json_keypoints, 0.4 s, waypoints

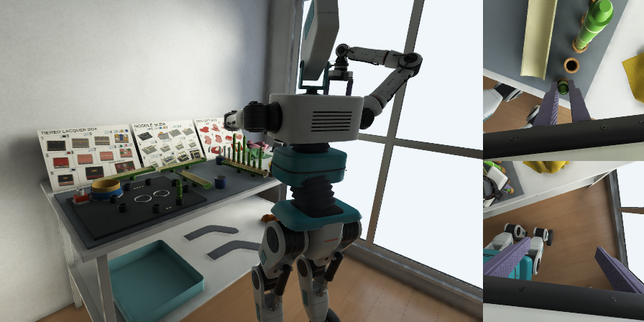R 300 -323 1225, 0 0 -100, 0 -100 0, 128. L 414 -35 856, 10 14 -98, 82 -58 0, 19. Base. Camera -771 600 1285, 90 -34 -28, -34 -94 3
{"right": {"points": [299.9, -322.5, 1344.6, 300.1, -248.5, 1224.6, 299.8, -396.5, 1224.6]}, "left": {"points": [401.4, -51.8, 974.5, 429.5, -45.9, 856.4, 397.7, -23.5, 856.4]}, "base": [0.0, 0.0, 0.000]}

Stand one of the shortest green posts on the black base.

{"left": {"points": [401.1, -41.6, 1015.4, 421.4, -30.4, 897.2, 405.1, -18.9, 897.2]}}
